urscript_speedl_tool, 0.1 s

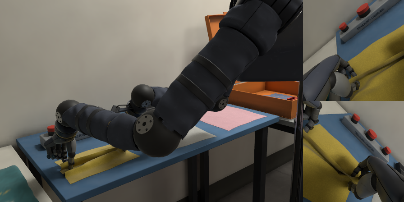R -127 428 976, 0 100 0, -73 0 68, 3, tips 16 35 122, 16 62 123, 6 43 72, -9 40 63, -21 39 57. L -285 428 860, 0 100 0, 64 0 -77, 3, tips 16 -33 123, 17 -59 123, 7 -43 71, -9 -40 63, -21 -40 57. Base. Camera 441, -1 26 96, 100 6 0

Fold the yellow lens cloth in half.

speedl(in_tool([0.000, 0.000, 0.000, 0.00, 0.00, 0.00]), a=5) # right
rq_move(163) # right
set_thumb([-0.002, -0.035, -0.002]) # right
set_index([-0.001, 0.030, 0.000]) # right
set_middle([0.000, 0.000, 0.000]) # right
set_ring([-0.009, 0.003, 0.010]) # right
set_little([-0.002, 0.000, 0.016]) # right
speedl(in_tool([0.000, 0.000, 0.000, 0.00, 0.00, 0.00]), a=5) # left
rq_move(161) # left
set_thumb([-0.003, 0.031, 0.001]) # left
set_index([-0.003, -0.035, -0.003]) # left
set_middle([0.000, 0.001, 0.016]) # left
set_ring([-0.009, 0.003, 0.009]) # left
set_little([0.000, 0.000, 0.000]) # left
set_base([0.000, 0.000, 0.00])
